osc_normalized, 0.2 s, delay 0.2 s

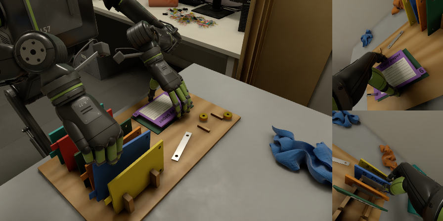R 576 -203 932, 0 0 -100, 100 1 0, 0, tips 15 38 124, 16 54 125, 7 44 65, -10 41 58, -21 40 52. L 466 85 828, 3 -2 -100, -100 3 -3, 96, tips 18 14 122, 22 -105 123, 3 -105 124, -13 -112 119, -28 -109 99. Base. Camera 870 -370 1314, -51 58 -64, 75 66 -1

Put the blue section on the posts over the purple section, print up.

[-0.002, 0.011, 0.240, 0.001, 0.053, -0.001, 1.00, 0.000, 0.000, 0.000, 0.000, 0.000, 0.000, 0.000, 0.000, 0.000, 0.000, 0.000, 0.000, -0.002, 0.006, -0.005, 0.004, -0.007, 0.165, -0.013, -0.027, 0.001, -1.00, -0.013, 0.005, -0.005, 0.000, -0.017, -0.008, 0.006, -0.007, 0.000, 0.000, 0.011, 0.003, 0.001, 0.016, 0.013, 0.000, 0.000, 0.000]
